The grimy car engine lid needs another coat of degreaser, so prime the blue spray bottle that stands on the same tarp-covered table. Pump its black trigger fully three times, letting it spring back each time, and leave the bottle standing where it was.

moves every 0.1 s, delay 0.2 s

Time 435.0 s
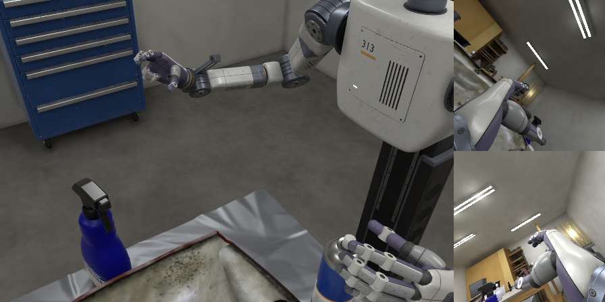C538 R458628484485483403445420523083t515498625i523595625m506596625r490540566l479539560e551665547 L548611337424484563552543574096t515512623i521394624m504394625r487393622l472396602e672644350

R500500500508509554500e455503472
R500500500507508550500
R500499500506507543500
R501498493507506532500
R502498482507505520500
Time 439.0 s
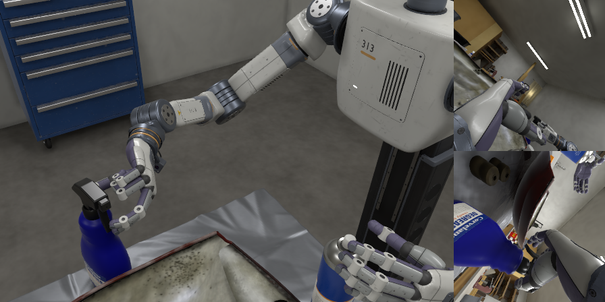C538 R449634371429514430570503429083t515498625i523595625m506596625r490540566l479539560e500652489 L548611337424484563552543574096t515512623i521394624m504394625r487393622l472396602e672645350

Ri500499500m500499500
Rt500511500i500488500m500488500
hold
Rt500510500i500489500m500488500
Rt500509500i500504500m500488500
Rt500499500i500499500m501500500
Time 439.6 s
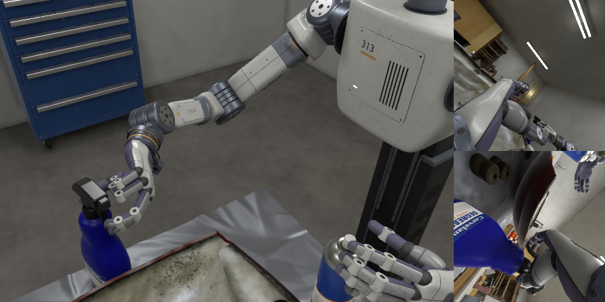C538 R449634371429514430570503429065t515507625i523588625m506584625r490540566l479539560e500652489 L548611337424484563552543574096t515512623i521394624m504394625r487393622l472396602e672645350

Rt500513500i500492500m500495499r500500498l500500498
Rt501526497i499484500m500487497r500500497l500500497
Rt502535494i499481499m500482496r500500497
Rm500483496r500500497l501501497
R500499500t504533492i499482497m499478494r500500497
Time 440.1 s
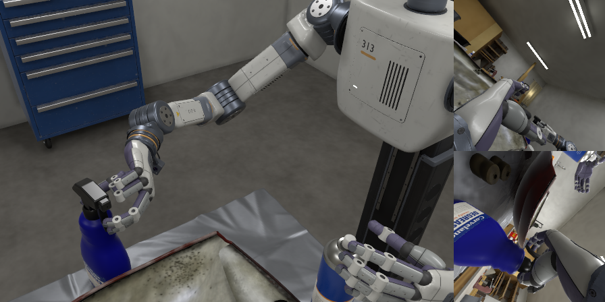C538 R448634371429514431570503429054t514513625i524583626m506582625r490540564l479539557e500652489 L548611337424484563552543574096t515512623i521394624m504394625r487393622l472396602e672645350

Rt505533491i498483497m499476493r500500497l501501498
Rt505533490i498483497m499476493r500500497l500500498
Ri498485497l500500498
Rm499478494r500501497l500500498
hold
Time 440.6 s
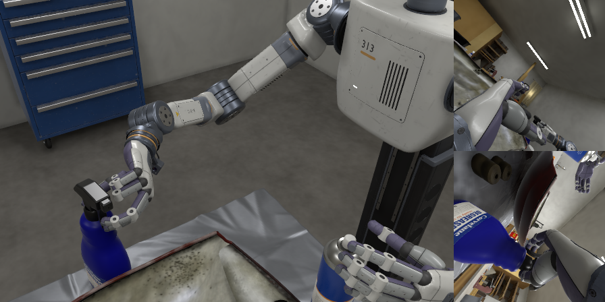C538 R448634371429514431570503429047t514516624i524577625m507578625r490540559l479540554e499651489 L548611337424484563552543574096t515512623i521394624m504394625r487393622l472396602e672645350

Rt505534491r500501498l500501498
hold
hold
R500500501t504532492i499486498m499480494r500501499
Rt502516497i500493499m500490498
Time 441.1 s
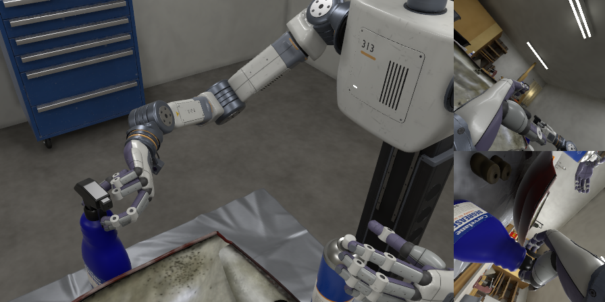C538 R449634371429514431570503429047t515516624i523577625m506578625r490541557l478541551e499651489 L548611337424484563552543574096t515512623i521394624m504394625r487393622l472396602e672645350

Rt499500500i500501500m501500500r500500501
Rt500498500i500502500m500502500r500499501
Rt499498500i500502500m500503500
Rt499493500i500506500m500509500r500500502l500499502
Rt499491499i500509499m500513499r500499504l500499503
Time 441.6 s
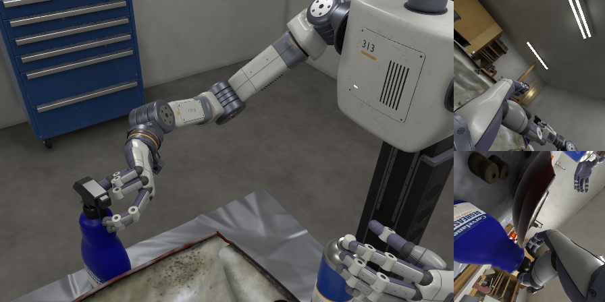C538 R449633371429514430570502429062t516507624i524586625m506583626r490541557l478541551e500652489 L548611337424484563552543574096t515512623i521394624m504394625r487393622l472396602e672645350

Ri500509499
Rt500497500i500505500m500502500r500499506l501499505
Rt500502500i500498500
Rt500503501i500496501r499501503l500499504
Ri500496500r500500502l500500502
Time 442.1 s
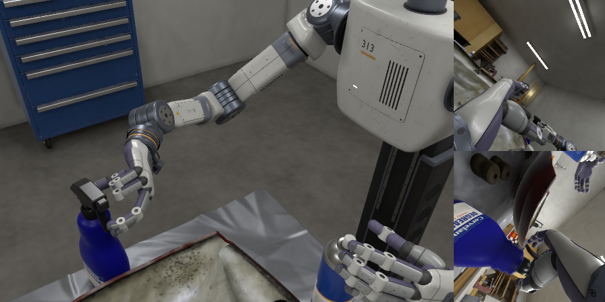C538 R449634371429514431570503429079t515500624i524595625m506593625r491540564l479539557e500652489 L548611337424484563552543574096t515512623i521394624m504394625r487393622l472396602e672645350

Rr500500501
Ri500499500
Rt500506500i500492500m500493500l500500501
Rt500511500i500487501m500488500
Ri500492501m500488500
Rt500498500i500501500m500488500
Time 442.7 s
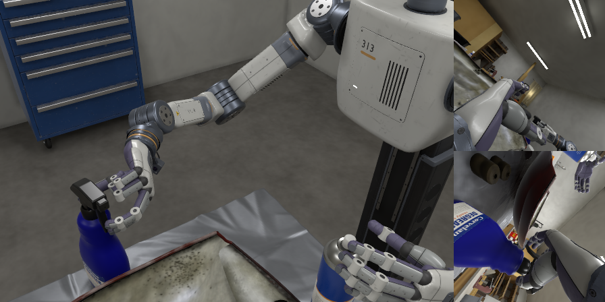C538 R449634371429514430570503429065t515506625i524587625m506586626r490540566l478539560e500652489 L548611337424484563552543574096t515512623i521394624m504394625r487393622l472396602e672645350

Rt500506500i500497500m500498499
Rt501521498i499490499m500492497r500501498l501500498
Rt502535495i499483499m500487496r500500497
Rt502535494i499482499m500484496l501500497
Rt503534492i498481497m499479495r500500497
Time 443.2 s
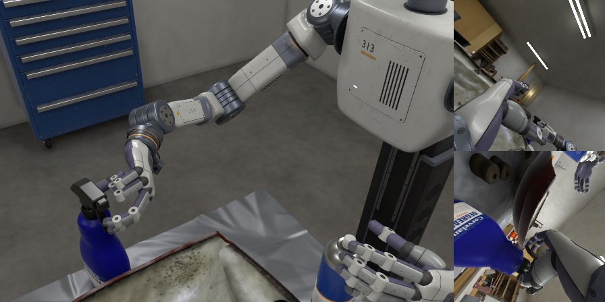C538 R449634371429514431570503429057t514512624i524584625m506582625r490540564l479539558e500652489 L548611337424484563552543574096t515512623i521394624m504394625r487393622l472396602e672645350

Rt504533492i498482497m499478495r500500497l501500497
Rt505533491i498483497m499477494r500500497
Rr500500497l500500498
Rr500500497l500500498
Rt505532492i499486498m499480495
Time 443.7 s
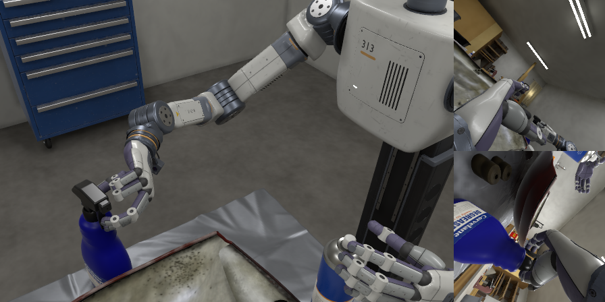C538 R449634371429514431570503429047t514515624i524577625m506578625r491540560l479539555e499651489 L548611337424484563552543574096t515512623i521394624m504394625r487393622l472396602e672645350

Rt502516497i499493499m500490498r500500499
Rt499500500i499500500m500501500r500500502l500500501
Rt499498500i500502500m500502500r500500502
Rt499498500i500502500m500504500
Rt499494500i500506500m500509500r500500502l500500502
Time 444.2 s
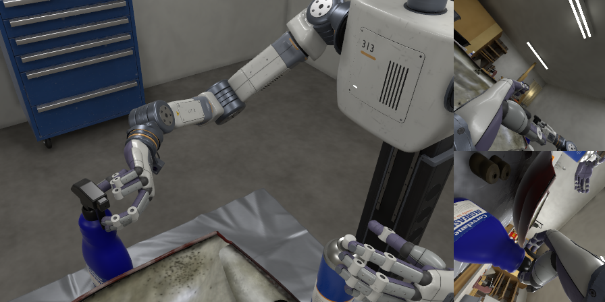C538 R449633371430514430570503429059t515508625i524584625m506582626r491540560l479539554e499651489 L548611337424484563552543574096t515512623i521394624m504394625r487393622l472396602e672645350

Rt499492499i500508499m500513499r499501504l500500503
Ri500507499m500510499l500500503
Rt500498500i500504500m500502500r500501503l500500503
Rt501501500i500499500r500500502
Rr500500502
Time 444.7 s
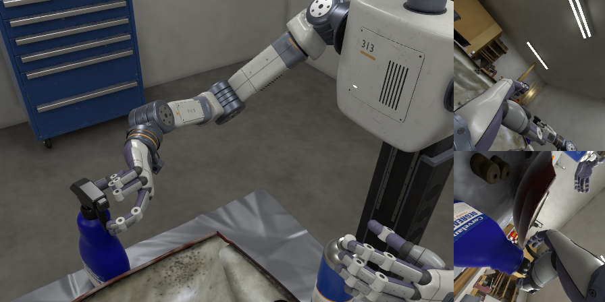C538 R448634371429514431570503429079t514500624i524594625m506594625r490540564l478539558e499652489 L548611337424484563552543574096t515512623i521394624m504394625r487393622l472396602e672645350

Ri500498500m500499500l500500501
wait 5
R500501499
hold
hold
hold
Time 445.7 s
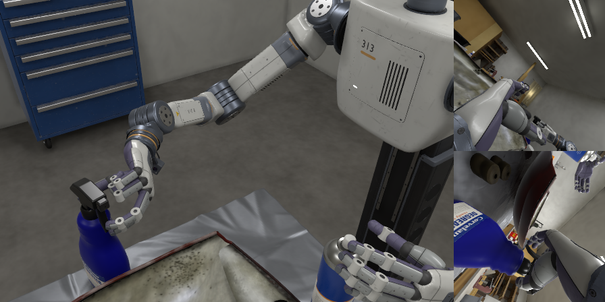C538 R449634371429514431570503429075t515502624i524592625m506592625r490540566l478539559e500652489 L548611337424484563552543574096t515512623i521394624m504394625r487393622l472396602e672645350

Rt500509500i500491500m500493500
Rt500514500i500486500m500488500
Rt500513500i500487500m500488500
Rt500500501i500500501m500488500
Rt500509500i499497500m500498499
Rt501524498i499490500m500493498r500500498l501500498
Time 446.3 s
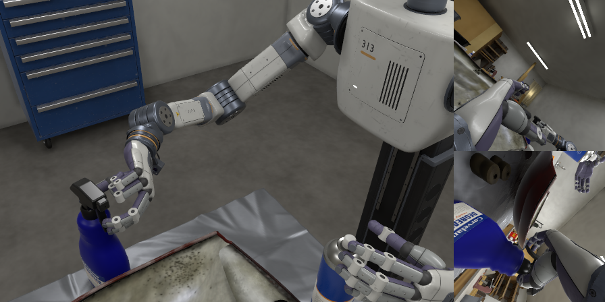C538 R449634371429514430570503429063t515506624i524586625m506582626r490540566l478539559e500652489 L548611337424484563552543574096t515512623i521394624m504394625r487393622l472396602e672645350

Rt502537493i499482498m500487496r500500497
Rt502537493i499481498m499484496l501501497
Rt504535492i498481497m499480495r500500497
Rt505533491i498482497m499478494r500500497l501500498
Rt505533491i498482497m499477494l500500498
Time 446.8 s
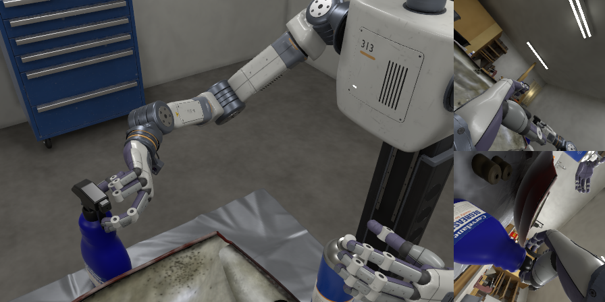C538 R448634371429514431570503429048t514517624i524578625m506580625r490540563l479540556e500652489 L548611337424484563552543574096t515512623i521394624m504394625r487393622l472396602e672645350

Ri498483497m499478494r500500497l500500498
hold
Rt505535490i498485497m499480494r500501497l500501498
hold
Rt503525495i499489499m499486497l500500499
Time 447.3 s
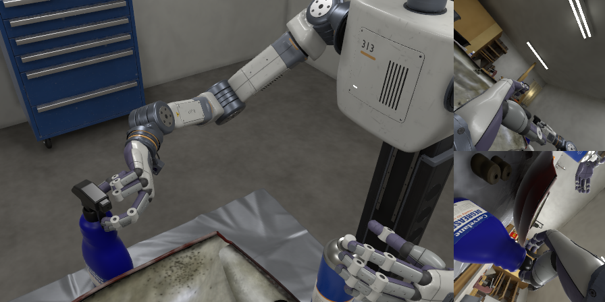C538 R449634371429514431570503429047t514515624i524577625m506578625r490541559l479540554e500652489 L548611337424484563552543574096t515512623i521394624m504394625r487393622l472396602e672645350

Rt501507499i500497499m500496499r500499501l500499501
Rt500498500i500501500m500501500
Rt500497500i500502500m500503500
Rt499497500i500501500m500504500r500500501
Rt499488499i500512500m500516499r500500503l500500502
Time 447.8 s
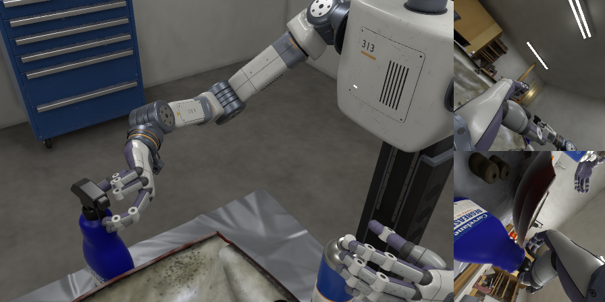C538 R449633371429514430570503429061t516508624i524585625m506582625r490540559l478540554e500652489 L548611337424484563552544574096t515512623i521394624m504394625r487393622l472396602e672645350

Rt499489499i500513500m500518499r500500504
Rt499492500m500509500r500500504
Rt500499500i500501500m500499500r500501503l500500502
Rt500503500i500496500r500500502
Rt501503500r500500502
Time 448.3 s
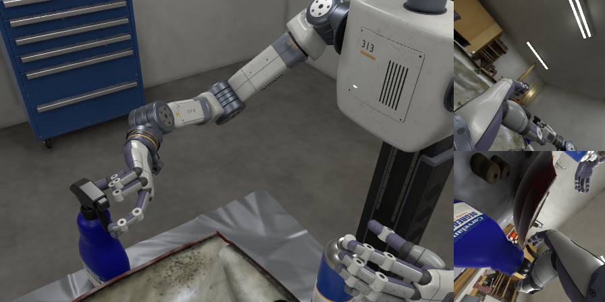C538 R448634371429514431570503429086t514496624i524598625m506597625r490540564l478540556e500652489 L548611337424484563552543574096t515512623i521394624m504394625r487393622l472396602e672645350

Rl501500502
Rl501499503
hold
Rl500500501
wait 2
R507496507
R514492516
R522485527
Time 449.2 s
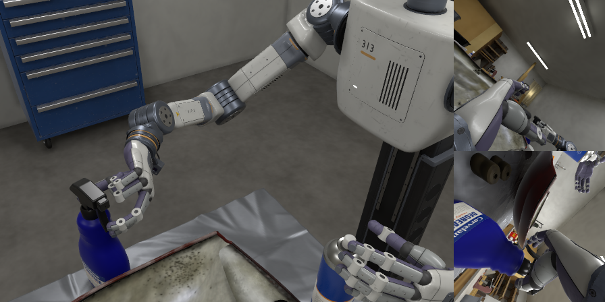C538 R449634371429514431570503429080t515499624i524594625m506595625r490540566l479539560e500652489 L548611337424484563552543574096t515512623i521394624m504394625r487393622l472396602e672645350

R526479534
R528472537e500499533
R527469537
R524468532
R520471525
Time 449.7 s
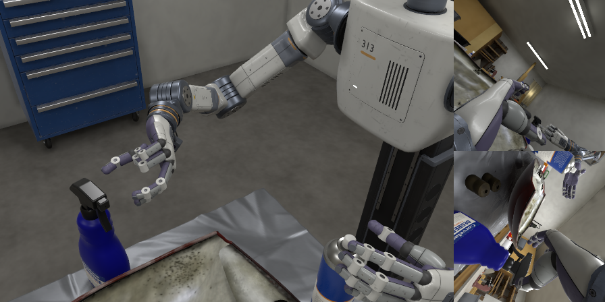C538 R460624386429514431570503429080t515499624i524594625m506595625r490540566l479539560e500653504 L548611337424484563552544574096t515512623i521394624m504394625r487393622l472396602e672644350

R511481514
hold
R500499500
hold
hold
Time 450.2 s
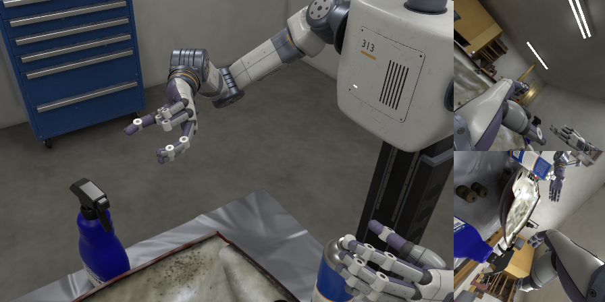C538 R467614394429514431570503429080t515499624i524594625m506595625r490540566l479539560e500651508 L548611337424484563552543574096t515512623i521394624m504394625r487393622l472396602e672644350

hold
hold
hold
hold
hold
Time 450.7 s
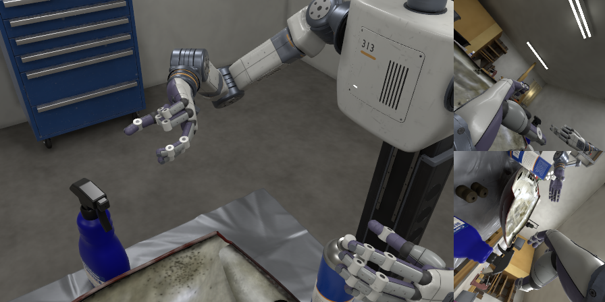C538 R467615394429514431570503429080t515499624i524594625m506595625r490540566l479539560e500651508 L548611337424484563552543574096t515512623i521394624m504394625r487393622l472396602e672644350

hold
hold
hold
hold
hold
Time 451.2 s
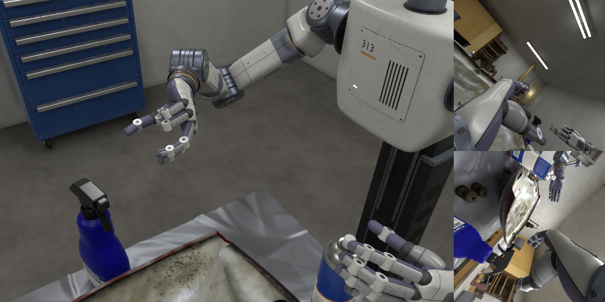C538 R467615394429514431570503429080t515499624i524594625m506595625r490540566l479539560e500651508 L548611337424484563552543574096t515512623i521394624m504394625r487393622l472396602e672644350

done
